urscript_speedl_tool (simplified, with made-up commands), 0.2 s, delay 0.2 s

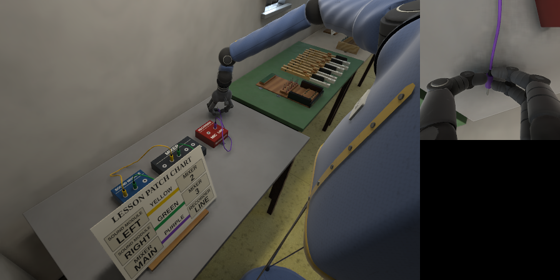R 85 863 1149, -5 99 15, -97 -1 -23, 6, tips 0 -16 158, 15 11 159, -15 13 160. Base. Camera 1665, 2 69 73, 100 -4 0

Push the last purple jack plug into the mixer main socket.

speedl(in_tool([0.109, 0.131, -0.123, -0.25, 0.87, 0.21]), a=5)
rq_move(255)
set_thumb([0.000, 0.000, 0.000])
set_index([0.000, 0.000, 0.000])
set_middle([0.000, 0.000, 0.000])
set_base([0.000, 0.000, 0.00])
